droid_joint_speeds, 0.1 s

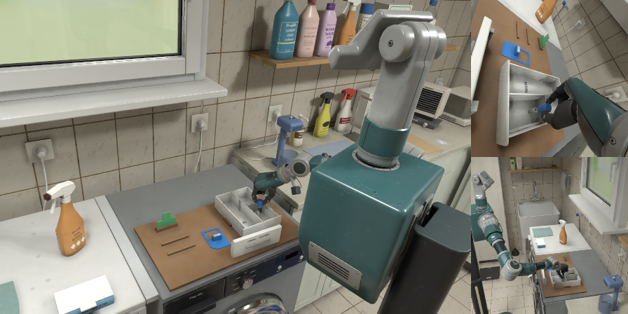R joints 9 65 -31 97 70 -31 -29, 504 -331 94, 20 -11 -97, 76 64 8, 7, tips 15 31 124, 16 62 126, 7 45 63, -10 42 56, -22 41 51. Torso joints 875. Camera -130 594 896, 56 -67 -49, -73 -68 9

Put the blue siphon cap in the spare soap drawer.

[0.00, -0.06, -0.03, -0.08, 0.01, 0.04, -0.08, 1.00, 0.000, 0.000, 0.000, 0.000, 0.000, 0.000, 0.000, 0.000, 0.000, 0.000, 0.000, 0.000, 0.000, 0.000, 0.000, 0.001]
